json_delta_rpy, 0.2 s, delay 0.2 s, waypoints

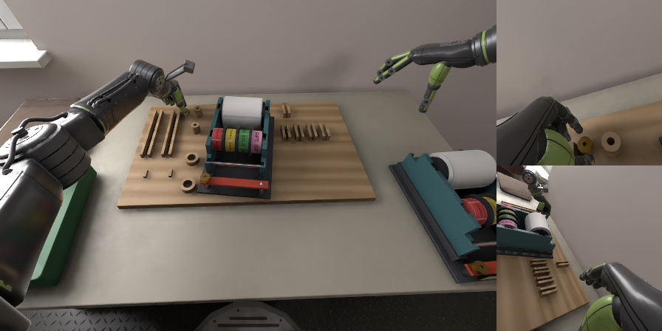R 569 -353 220, 6 19 -98, 71 68 18, 96, tips 15 -12 123, 21 106 124, 4 107 126, -12 107 121, -28 104 102. L 739 211 44, 8 -24 -97, -96 -29 0, 19, tips 15 -23 125, 16 -70 125, 6 -43 75, -10 -40 66, -22 -39 60. Base. Head 0 52. Camera 99 -1 545, 62 0 -79, 0 -100 0

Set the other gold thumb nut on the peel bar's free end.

{"right": {"position": {"x": 0.5, "y": -0.7, "z": -0.6}, "rotation": {"roll": -0.2, "pitch": 0.1, "yaw": -0.5}, "thumb": {"thumb_x": -0.1, "thumb_y": -0.5, "thumb_z": 0.1}, "index": {"index_x": -0.1, "index_y": 0.0, "index_z": 0.1}, "middle": {"middle_x": 0.0, "middle_y": 0.4, "middle_z": -0.1}, "ring": {"ring_x": 0.1, "ring_y": -0.9, "ring_z": 0.0}, "little": {"little_x": 0.1, "little_y": 0.9, "little_z": -0.8}}, "left": {"position": {"x": -0.4, "y": -0.8, "z": -11.3}, "rotation": {"roll": -0.2, "pitch": 0.0, "yaw": -0.7}, "thumb": {"thumb_x": -0.1, "thumb_y": 0.0, "thumb_z": 0.0}, "index": {"index_x": -0.4, "index_y": -0.3, "index_z": -0.1}, "middle": {"middle_x": -0.1, "middle_y": 0.1, "middle_z": 0.0}, "ring": {"ring_x": 0.0, "ring_y": -0.8, "ring_z": -0.5}, "little": {"little_x": 1.1, "little_y": 0.5, "little_z": 0.0}}, "base": {"forward": 0.0, "left": 0.1, "turn_left": 0.0}, "head": {"pan": -0.3, "tilt": 0.0}}
